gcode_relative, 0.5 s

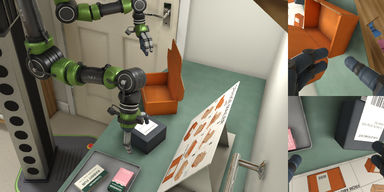R 438 -400 136, 21 25 -95, 39 87 31, 109, tips 0 -63 146, 12 62 147, -12 62 147. L 487 167 146, 29 -71 -64, -24 60 -77, 25, tips 0 22 145, 12 -20 146, -12 -20 146. Base. Camera 437 -1145 908, 2 78 -62, 100 -1 2

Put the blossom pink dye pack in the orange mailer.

T1 G91 G1 X-39.7 Y-85.0 Z-35.6 A-13.7 B2.2 C-3.9 S108.7
T2 G91 G1 X0.0 Y0.0 Z0.0 A0.0 B0.0 C0.0 S25.6
